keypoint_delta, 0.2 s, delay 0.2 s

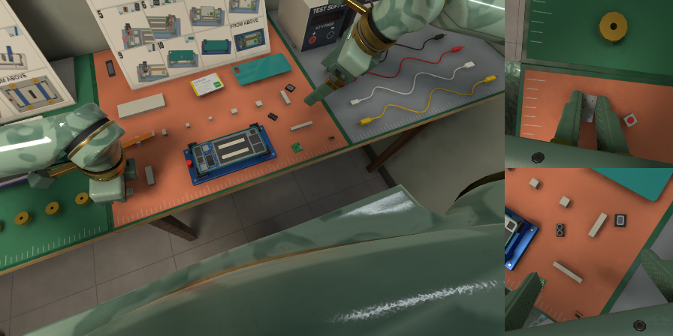R 147 362 374, -38 91 18, 41 -1 91, 110. L -289 466 153, -28 96 -8, -26 1 97, 16. Base. Camera 480, 0 91 41, 100 0 0

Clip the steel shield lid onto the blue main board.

R500500500 L513474502502500502495500509 B500500500
